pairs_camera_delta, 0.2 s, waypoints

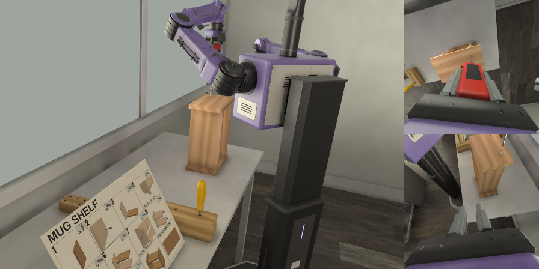R 276 -312 1778, -29 88 -37, -93 -17 32, 24. L 53 -365 1570, -8 94 34, 69 -20 70, 46. Base. Camera 1458, 7 -94 -34

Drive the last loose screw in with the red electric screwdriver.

R: position x=+0 y=+0 z=+0 | L: position x=-1 y=+10 z=+3 rotation rx=-0.1 ry=+0.0 rz=-0.1 grip=-10
